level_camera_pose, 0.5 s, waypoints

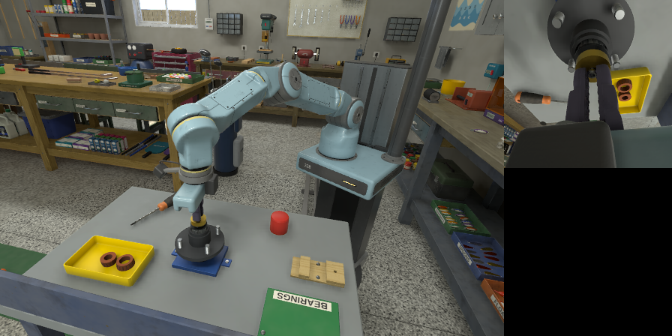R -108 367 486, -1 100 0, -15 0 -99, 9. Camera 505, 1 46 89, 100 -3 0
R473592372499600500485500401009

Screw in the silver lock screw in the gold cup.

R474592371500600500409500458000
